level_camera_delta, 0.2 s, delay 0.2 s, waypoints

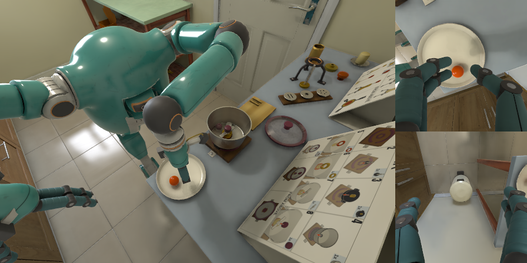R -301 369 67, 0 100 0, 72 0 69, 126, tips 0 -75 146, 12 74 147, -12 74 147. L -62 470 231, 6 100 2, 29 0 -96, 28, tips 0 23 146, 12 -22 147, -12 -22 147. Base. Camera 1422, -4 79 62, 100 5 0

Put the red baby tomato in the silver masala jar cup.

R500500500499500500500 L463532493498542507501t500500500m500499500 B500500500
